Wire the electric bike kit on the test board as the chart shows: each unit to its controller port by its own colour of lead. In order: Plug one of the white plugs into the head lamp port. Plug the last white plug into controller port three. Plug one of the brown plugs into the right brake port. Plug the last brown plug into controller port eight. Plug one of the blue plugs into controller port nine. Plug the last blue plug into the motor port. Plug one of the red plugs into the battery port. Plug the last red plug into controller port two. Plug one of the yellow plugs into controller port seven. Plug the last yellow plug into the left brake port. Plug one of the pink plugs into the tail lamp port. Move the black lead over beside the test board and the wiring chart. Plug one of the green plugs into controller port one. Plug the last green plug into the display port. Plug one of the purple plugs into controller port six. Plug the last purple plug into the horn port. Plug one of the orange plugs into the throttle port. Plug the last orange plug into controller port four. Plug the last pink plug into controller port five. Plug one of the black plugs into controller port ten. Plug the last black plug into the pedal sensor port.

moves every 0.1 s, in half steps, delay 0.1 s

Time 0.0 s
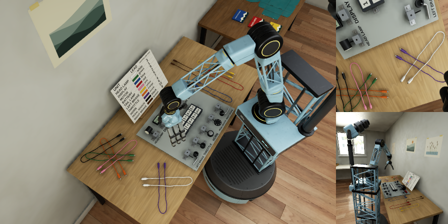C558 R502826434501600500551500414152t500408676i530590678m500590678r470590678e598701467

hold
Ri500503499r500503499
Ri500513494r500513494
Ri500520490r500520490
Ri500528483r500528483
Ri500522485r500522485
Ri500512491r500512491
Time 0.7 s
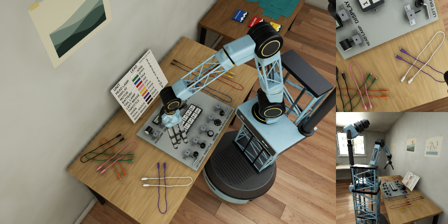C558 R502826433501600500551500414152t500407676i530615665m500590678r470615665e598701467

Ri500506495r500506495
Ri500503497r500503497
hold
Ri500502498r500502498
Ri500504496r500504496
Ri500504496r500504496e496492500
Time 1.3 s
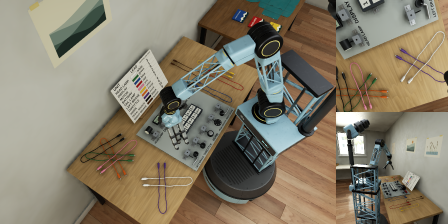C558 R502826434501600500551500414152t500407676i530622660m500590678r470622660e598701467

R500502500e491486500
Ri500504496r500504496e488484501
Ri500503497r500503497e488482501
Re487478500
Re485476499
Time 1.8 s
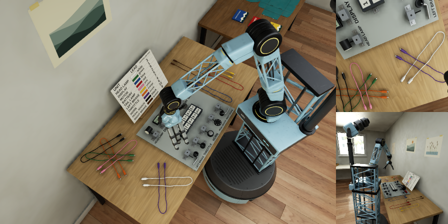C558 R502826433501600500551500414152t500407676i530622660m500590678r470622660e596698467

Re483474498
Re480472499
Ri500503497r500503497e478470500
Re478470500
Re479470498
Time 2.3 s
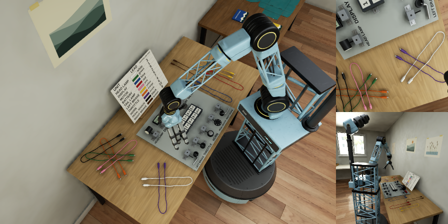C558 R502826434501600500551500414152t500407676i530621661m500590678r470621661e591691467

Ri500503497r500503497e477470497
Re477470497
Re476470499
R500500500i500503497r500503497e474472498
Re475472496
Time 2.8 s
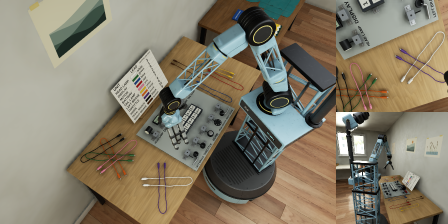C558 R502826433501600500551500414152t500407676i530619662m500590678r470619662e584683466

Ri500503497r500503497e475472496
Ri500507494r500507494e475472496
Re475472496
Ri500508493r500508493e475474496
Ri500503497r500503497e475474496
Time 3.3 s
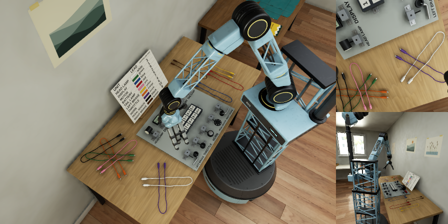C558 R502826433501600500551500414152t500407676i530623658m500590678r470623658e577675465

Re478476495
R500498500e482482495
Re488486498
Re489488499
hold
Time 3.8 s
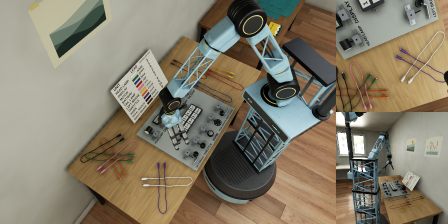C558 R502826433501600500551500414152t500407676i530625657m500590678r470625657e572670464

Re495494497
hold
hold
hold
hold
R497508494501490498500t500502500m500499500
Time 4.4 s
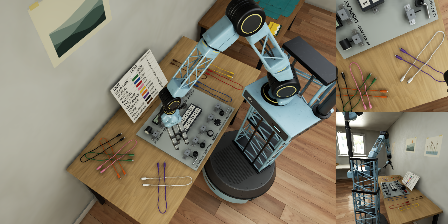C558 R502826433501600500551500414152t500407676i530625657m500590678r470625657e570668464

R492518485503480495500t500505500m500495500
R489528478504472493500t500508500m500492500
R487532473505468491500t500510500m500490500
R490534472506466492500t500510499m500490499
R487534473506466492500t500509499m500490499
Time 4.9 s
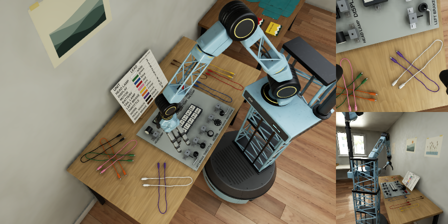C558 R500831429506600503566499425143t500416676i530625657m500581679r470625657e563674463

R488534471506466492500t500507500m500490500
R487534473508466493500t500506500m500490500
R490534472507466495500t500506500m500489500
R490534472507466495500t500507500m500489500
R489534474509466496500t500508500m500489500
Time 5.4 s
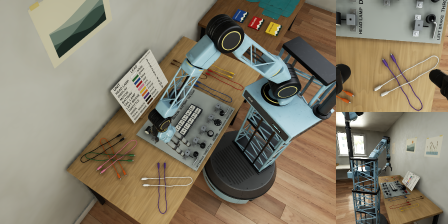C558 R497841422510599512587497450115t500427676i530625657m500565678r470625657e552685457

R487534473509466496500t500508499m500488500
R490534472509468496500t500509500m500488500
R490532472510468498500t500509500m500488495
R490532472510466498500t500509500m500489490
R490532472510466498500t500509500m500489486
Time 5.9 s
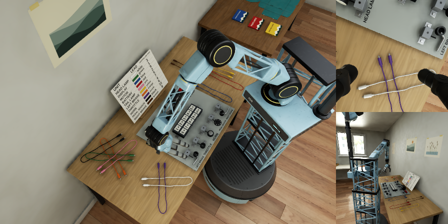C558 R494850416510597523598495479086t500438676i530625657m500547677r470625657e545695448

R490532472510466498500t500509500m500490487
R488530471509466500500t500509499m500490492
R490526468511466501500t500510493m500490496
R490524468511466501500t500511489m500491499
R489520465511466501500t500511485
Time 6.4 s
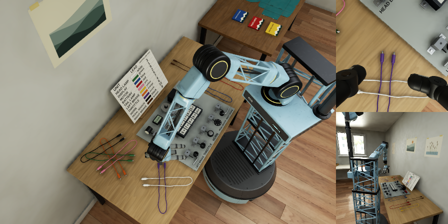C558 R490858408502594534599494511055t500451675i530625657m500530661r470625657e542704437

R487516464510466503500t500510487m500495500
R485512463510466503500t500510492
R487512464510466503500t500508497
R488514467509466505500t500506500
R489518469511464506500t500505501
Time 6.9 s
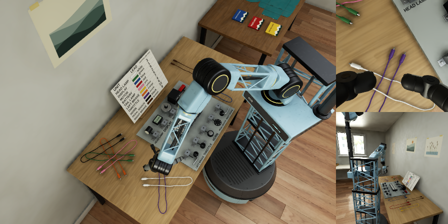C558 R486863398488590542589492544030t500469657i530625657m500522660r470625657e542711423

R492522471511464506500t500506501
R492526471508466506500t500503499i500499501m500496498r500499501
R493530478507466508500t500501500i500500501m500500499r500500501
R494534481508466506500m500499500
R496538482508466506500t500502500m500502501
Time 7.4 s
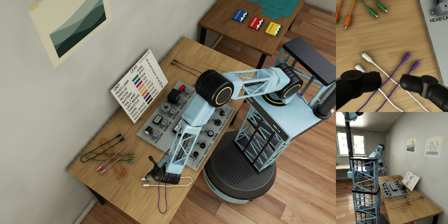C558 R483869391472586543573491567023t500474658i530625657m500520659r470625657e544715414

R496540487507466508500
R498540487506464510500
R498540486506464510500i500501499r500501499
R496540487504466509500e513524462
R496540487504466509500e511526465
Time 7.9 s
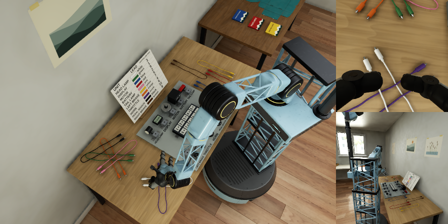C558 R481879387453581536548489587023t500476658i530623658m500522660r470623658e548721403

R497540489504466509500i500502498r500502498
R498540487503466511500
R498540487503466511500
R497540489503466511500
R496536491502470510500
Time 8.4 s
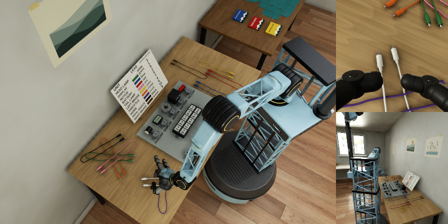C558 R480890383438575523520487597023t500476658i530623659m500522660r470623659e551729394

R497530492501474507500
R500516496500484504500
R500506500
hold
hold
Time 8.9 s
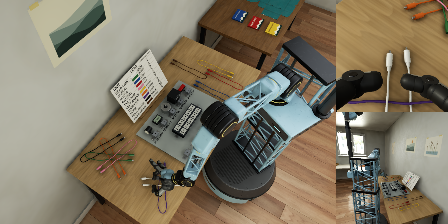C558 R479896381431571511502486599023t500476658i530623659m500522660r470623659e550735392

R486512502
R470526505e480528512
R461542506498500499500
R458550507
R471544503
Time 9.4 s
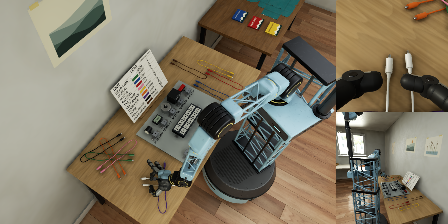C558 R472903382431572511503487599023t500476658i530623659m500522660r470623659e546743394

R487534500
R496526500
R499520502
Rr500502498
R503512504
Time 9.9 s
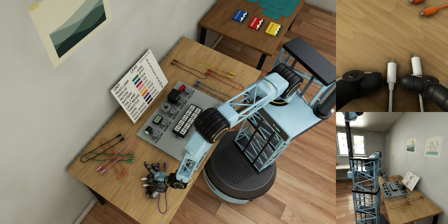C558 R469909382431571511502488599022t500477657i530623659m500522660r470623658e545749393

Rt500499502r500502498
hold
Rt500498503
R503508504r500502497
R503506504
Rt500498503
Rt500498503r500504496
Rr500504495
Rr500504495
Rt500500501i500502498m500498500r500503496
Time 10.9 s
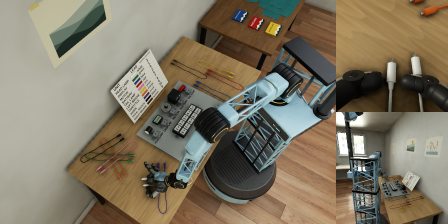C558 R469909382431572510502488599022t500476658i530623659m500522660r470623659e545749394

Rt500504500m500495500r500502498
hold
Rt500504500m500495500
Rt500503500m500495500
Rt500503500m500495500
